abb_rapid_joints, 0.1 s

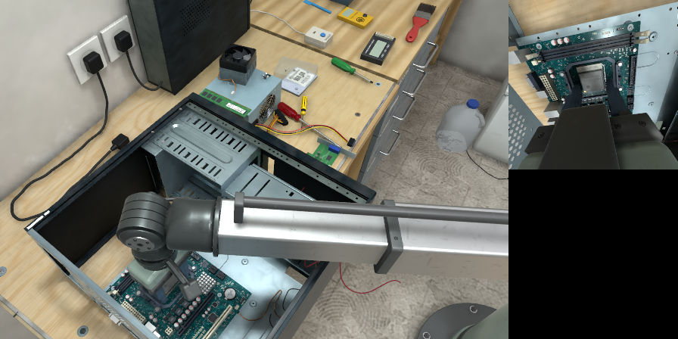R joints 60 92 203 207 0 -92 34, 511 -784 40, 0 0 -100, -100 6 0, 46. Camera 673 -500 759, -51 -33 -79, -55 84 1
MoveAbsJ [59.6,92.3,203.3,206.9,0.1,-92.5,33.8], vmax, fine, tool0;
g_MoveTo 46.4;

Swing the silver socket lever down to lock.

MoveAbsJ [59.6,94.0,203.5,207.1,0.1,-93.6,33.8], vmax, fine, tool0;
g_MoveTo 55.4;
